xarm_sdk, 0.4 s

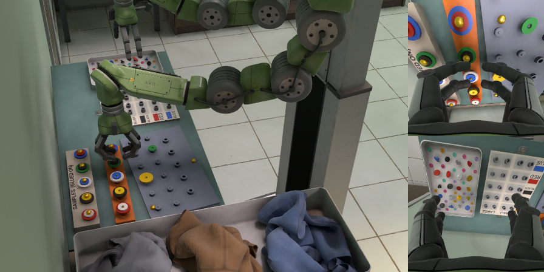R 395 -419 163, 0 0 -100, 0 100 0, 126, tips 18 -74 147, 18 74 147, -18 74 147, -18 -74 147. L 552 -7 63, 1 14 -99, -96 26 2, 17, tips 18 17 131, 18 -17 131, -18 -17 131, -18 17 131. Base. Camera 803 1208 1174, -30 -70 -65, -92 38 0
right.set_servo_cartesian([395.3, -419.0, 163.3, 179.9, -0.1, 180.0])
right.set_gripper_position(850)
right.move_thumb(18.4, -73.9, 146.7)
right.move_index(18.4, 73.7, 146.7)
right.move_middle(-18.4, 73.7, 146.7)
right.move_ring(-18.4, -73.7, 146.7)
left.set_servo_cartesian([552.5, -6.6, 62.9, 178.6, 7.8, -105.3])
left.set_gripper_position(117)
left.move_thumb(18.4, 16.5, 131.0)
left.move_index(18.4, -16.8, 131.1)
left.move_middle(-18.4, -16.9, 130.7)
left.move_ring(-18.4, 16.9, 130.6)
base.move(0.0, 0.0, 0.0)

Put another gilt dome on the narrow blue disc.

right.set_servo_cartesian([394.5, -418.5, 164.0, 179.9, 0.0, 180.0])
right.move_ring(-18.4, -73.6, 146.7)
left.set_servo_cartesian([465.6, 17.6, 58.2, 180.5, 5.0, -89.7])
left.set_gripper_position(119)
left.move_thumb(18.4, 16.3, 131.1)
left.move_index(18.4, -17.0, 131.1)
left.move_middle(-18.4, -17.4, 130.6)
left.move_ring(-18.4, 17.2, 130.6)
base.move(0.1, 0.0, 0.0)
